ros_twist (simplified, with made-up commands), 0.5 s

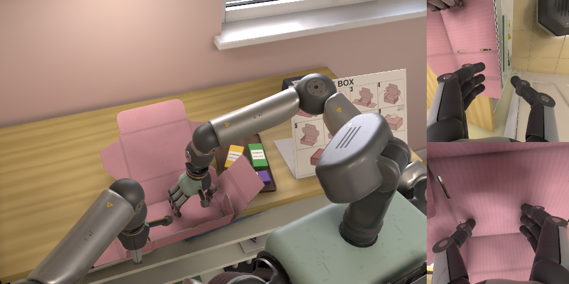R 541 81 882, 15 2 -99, 10 99 4, 83, tips 0 -51 145, 23 49 147, 0 49 147, -23 49 147. L 445 295 936, 30 -11 -95, -91 26 -32, 47, tips 0 33 145, 23 -31 146, 0 -31 146, -23 -32 146. Base. Camera -246 496 1920, 64 -39 -67, -49 -87 3

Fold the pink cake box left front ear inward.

right_twist: {linear: {x: 0.000, y: 0.000, z: -0.001}, angular: {x: -0.01, y: 0.00, z: 0.00}}
right_gripper: {position: 0.083}
right_thumb: {thumb_x: 0.000, thumb_y: 0.000, thumb_z: 0.000}
right_index: {index_x: 0.000, index_y: 0.003, index_z: -0.002}
right_middle: {middle_x: 0.000, middle_y: 0.000, middle_z: 0.000}
right_ring: {ring_x: 0.000, ring_y: 0.000, ring_z: 0.000}
left_twist: {linear: {x: 0.106, y: -0.025, z: -0.007}, angular: {x: 0.00, y: 0.02, z: 0.01}}
left_gripper: {position: 0.047}
left_thumb: {thumb_x: 0.000, thumb_y: 0.000, thumb_z: 0.000}
left_index: {index_x: 0.000, index_y: 0.000, index_z: 0.000}
left_middle: {middle_x: 0.000, middle_y: 0.000, middle_z: 0.000}
left_ring: {ring_x: 0.000, ring_y: 0.000, ring_z: 0.000}
cmd_vel: {linear: {x: 0.000, y: 0.000}, angular: {z: 0.000}}
